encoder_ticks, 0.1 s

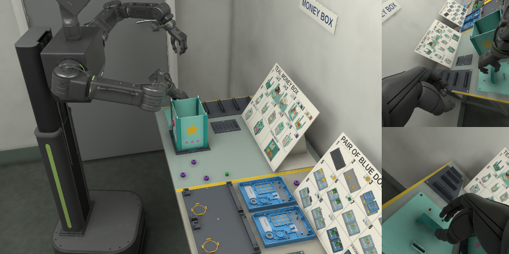R joints 75 -3 -105 91 37 -74 92, 447 155 52, 0 0 -100, 96 27 0, 22, tips 12 22 105, 20 56 106, 5 57 105, -9 34 56, -18 33 50. L joints 135 91 -124 124 92 -62 6, 431 327 259, 0 0 -100, -88 48 0, 15, tips 13 -25 104, 20 -53 105, 5 -53 105, -8 -34 55, -18 -33 50. Torso joints 731. Base. Camera 594 -1472 1092, -5 82 -58, 100 5 -2
2905,2017,857,3083,2464,1200,3093,22,12,22,105,20,56,106,5,57,105,-9,34,56,-18,33,50,3579,3084,635,3461,3091,1342,2113,15,13,-25,104,20,-53,105,5,-53,105,-8,-34,55,-18,-33,50,731,0,0,2048

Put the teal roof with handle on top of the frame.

2856,2012,872,3058,2420,1195,3072,22,13,22,104,20,56,106,5,57,105,-9,34,56,-18,33,50,3579,3084,636,3461,3092,1341,2114,15,13,-25,104,20,-53,105,5,-53,105,-8,-34,54,-18,-33,49,731,0,0,2048
